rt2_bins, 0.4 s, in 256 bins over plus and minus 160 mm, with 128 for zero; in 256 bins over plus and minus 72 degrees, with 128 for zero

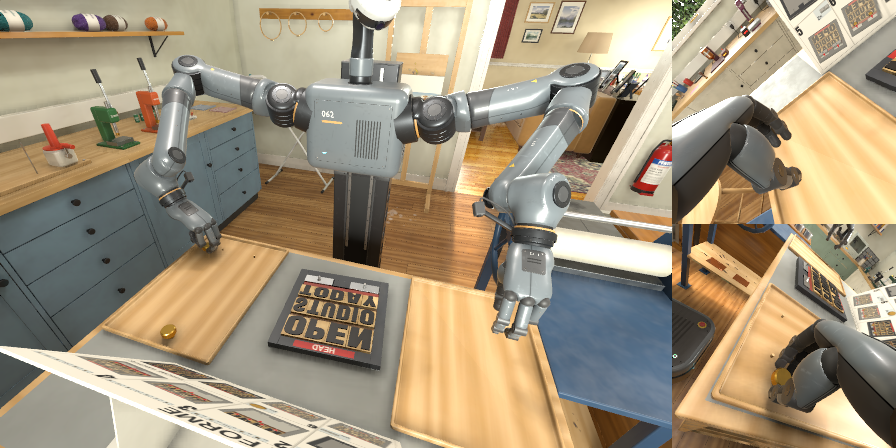R 412 -324 28, 0 0 -100, 18 98 0, 22, tips 17 26 124, 25 65 125, 6 65 125, -13 40 66. L 513 387 113, 0 0 -100, -100 1 0, 39, tips 16 -18 124, 26 -74 125, 6 -74 125, -13 -40 66. Base. Camera 945 201 538, -80 -23 -55, -29 96 2

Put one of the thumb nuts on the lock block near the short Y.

0 128 128 135 128 128 128 243 129 136 126 127 124 127 128 126 127 128 128 125 128 128 128 128 128 128 151 128 128 128 128 128 128 128 128 128 128 128 128 128 128 128
